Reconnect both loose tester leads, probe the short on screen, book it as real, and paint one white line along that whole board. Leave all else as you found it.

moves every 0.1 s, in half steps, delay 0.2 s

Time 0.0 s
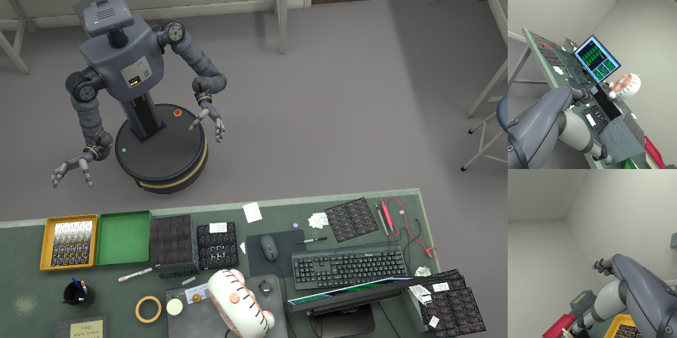C564 R323869421510508401411456487096t515488623i521606624m504606625r487607622l472604602e308947497 L439883481462515409407497538096t515512623i521394624m504394625r487393622l472396602e443938584

hold
R500496500 L500496500
R500486500e500486500 L500484500e500486500
R500470500e499470502 L500470500e499470502
R499456502e500458500 L499456502e500458500
R499448502e503454493 L499448502e502454494
R500450500e503454493 L500450500e502454494
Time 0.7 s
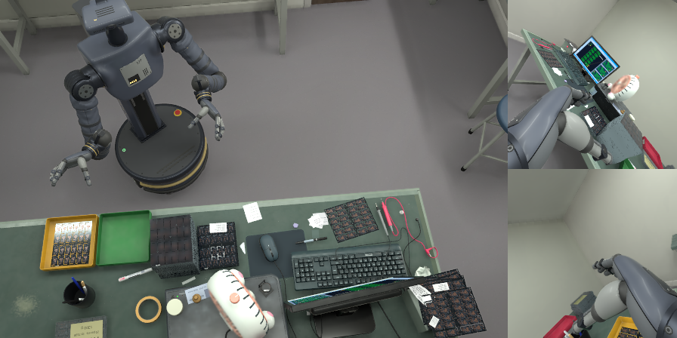C564 R323865421510508401411456487096t515488623i521606624m504606625r487607622l472604602e308943497 L439878481462515409407497538096t515512623i521394624m504394625r487393622l472396602e443935584

R501454498e504456495 L500454500e503456497
R500458500e501458498 L500458500e501458498
R500460500e500460500 L500460500e500460500
R500460500e499460502 L500462500e499460502
R500458500e499458502 L500460500e499460502
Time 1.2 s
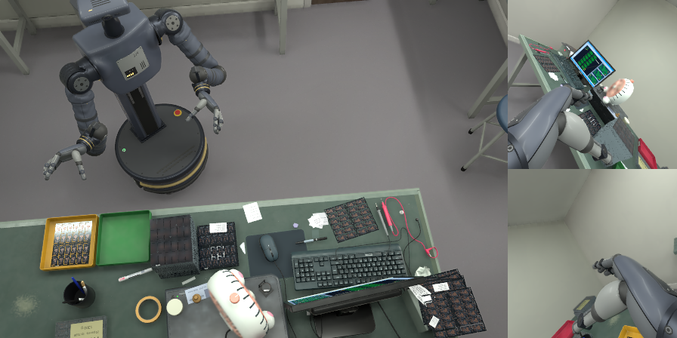C564 R323852421510508401411456487096t515488623i521606624m504606625r487607622l472604602e309931495 L439865481462515409407497538096t515512623i521394624m504394625r487393622l472396602e443922583

R500460500e497458503 L500460500e499458502
R500460503e499458502 L500458500e499458502
R500460503e497460503 L500460500e500460503
R500468500e494462511 L500468500e497464507
R500482500e493476512 L500484500e495476509
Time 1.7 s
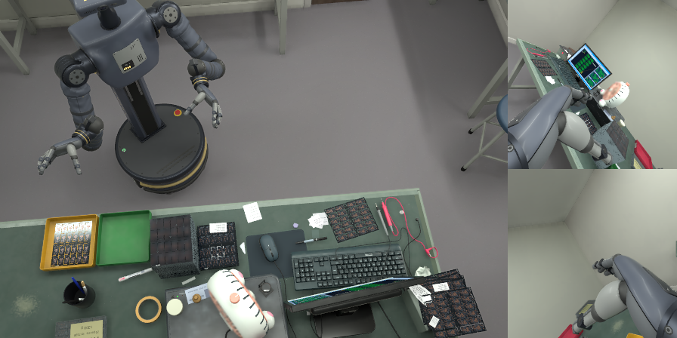C564 R323841421510508401411456487096t515488623i521606624m504606625r487607622l472604602e309920496 L439854481462515409407497538096t515512623i521394624m504394625r487393622l472396602e443911583

L499494502
R500500500
hold
hold
hold
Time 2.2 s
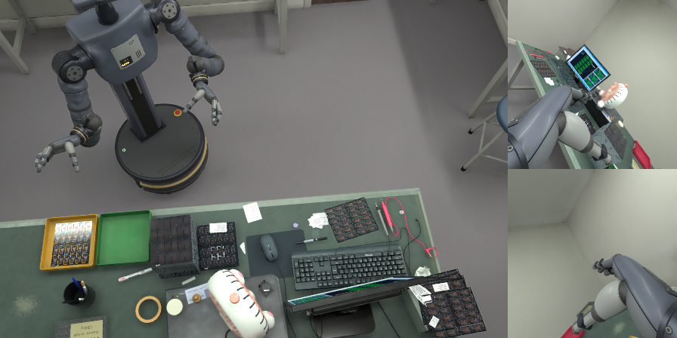C564 R323838421510508401411456487096t515488623i521606624m504606625r487607622l472604602e308915498 L439851481462516409407497538096t515512623i521394624m504394625r487393622l472396602e443906585

Lm500501500
Li498500500m500515500r500508501l500501501
Li496500500m500547485r500538496l502520507
Li495500500m501556465r502563471l505552499
Li496500500m502544453r502555450l507563472
Lm502519463r502529450l505544452
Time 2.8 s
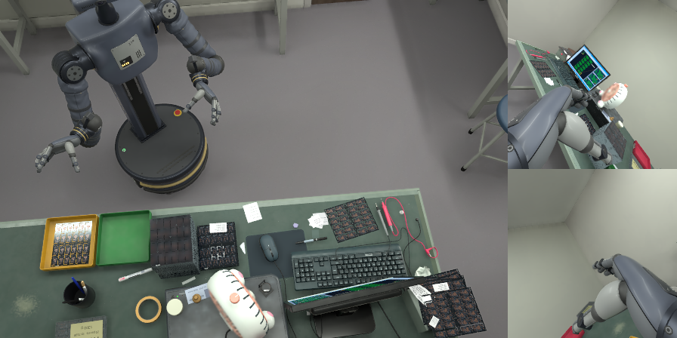C564 R323837421510508401411456487096t515488623i521606624m504606625r487607622l472604602e308915497 L439851481462515409407497538094t515512623i519394624m504412624r487405623l472400604e443906584

Lr501507474l502515459
Lr501501494l500500480
Lm500500498r501500498
Rm500499500 Lm500500499r500499496l501500498
Ri498500500m500485500r500492501l500499501
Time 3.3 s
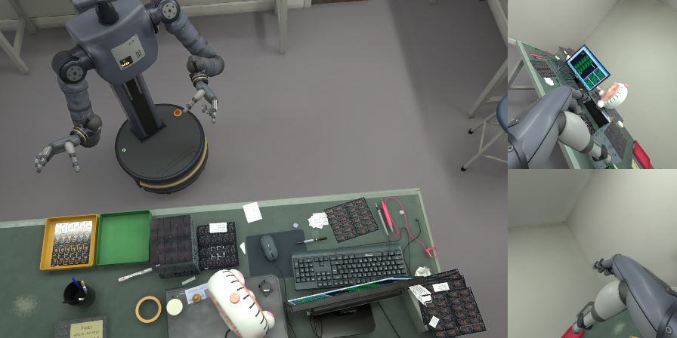C564 R323837421510508401411456487096t515488623i521606624m504606625r487607622l472604602e308915497 L439851481462515409407497538072t515512623i515395624m506456575r490461570l478461562e443906584

Ri496500500m500453485r500462496l502480507
Ri495500500m501444465r502437471l505448499
Ri496500500m502456453r502445450l507437472
Rm502481463r502471450l505456452
Rr501494474l502485459
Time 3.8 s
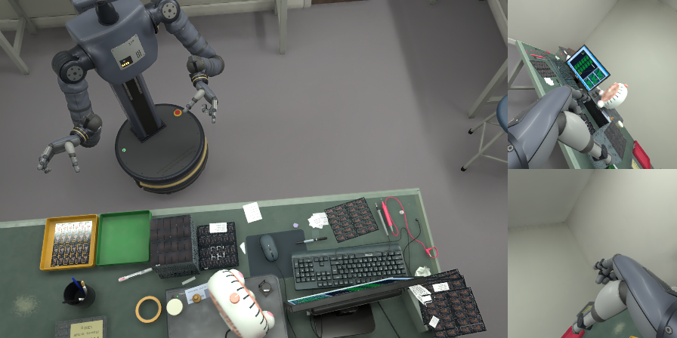C564 R323837421510508401411456487081t515488623i518606624m504563612r487569617l473583609e308915497 L439851481462515409407497538072t515512623i515395624m506456574r490460566l479461560e443906584

Rm501499493l500500480
Rr501500498
R504502498500498503500t500501500i500499500l501500498 L499504502500502497500t500499500i500501500
R511508493501494506500r500500498 L495510506501504493500
R518516491501490508500t500502501i500495502r500500497 L490518512503510487500t500498501i500505502
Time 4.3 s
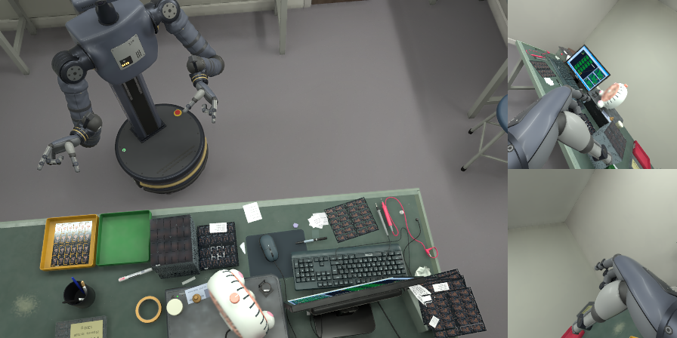C564 R323837421510508401411456487072t515488623i515605624m506544574r490540570l478539561e308915497 L439851481462515409407497538072t515512623i515395624m506456574r490460566l479461560e443906584

R523524493503486513500t500503501i500498501r500500498 L483524517502514478500t500497501i500502501
R528528494503482515500t500505501i500495501 L481530521503518474500t500494501i500505501
R529530495505480517500 L480534522503520471500t500495501
R528532494505478519500t500506500i500495500 L478534521503520471500t500494500i500505500
R528534497505476519500t500509502i500493502r500501499l500500499 L478532521503520471500t500492501i500507501m500500499r500500499l500500499
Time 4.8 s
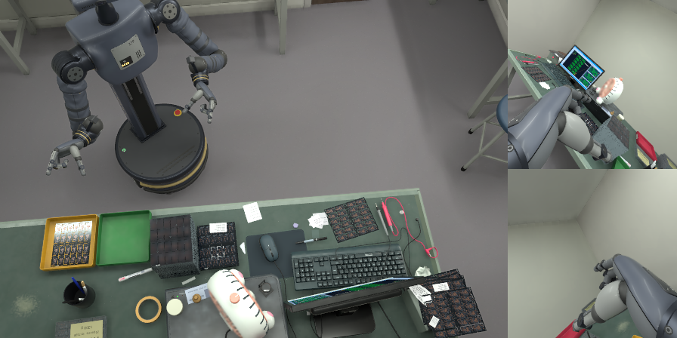C564 R329843419519511403417448478066t515491624i515601625m506544574r490540566l479539560e301915501 L435857484456523413412510547066t515508624i515399625m506456574r490460566l479461560e446905594

R527534499505476519500t500503500i500496500l500501500 L478532521504522470500t500497500i500504500m500501500l500499500
R526532500504478521500t500505501i500494501l500500499 L478532521504522470500t500494501i500507501l500500499
R523530500504478521500t500513500i500487500m500500498r500500498l500500498 L479530519503520471500t500486501i500515501m500500497r500500498l500500498
R522530502505478519500t499502499i499498499m500499500r500500501l500499500 L481530518503520471500t500497500i500502500m500499500r500500501l500500501
R520532503505478519500t500501499l500500501 L479530519504520470500t500500499i500500497r500500501l500500501
